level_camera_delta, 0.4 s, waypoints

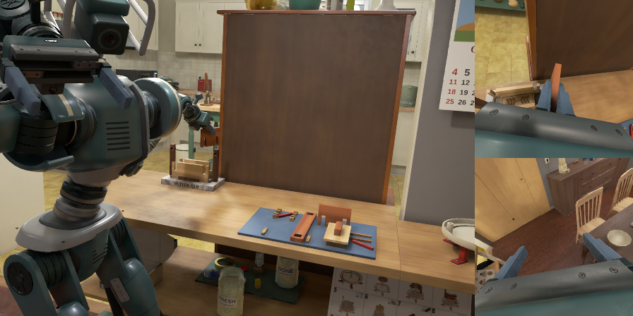R -197 53 520, 63 50 -59, -69 2 -72, 110. L -96 271 1669, 52 60 61, 76 0 -65, 11. Base. Camera 1324, 1 22 98, 100 -5 0

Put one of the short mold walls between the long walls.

R500500500 L398515571500469500489 B500500500
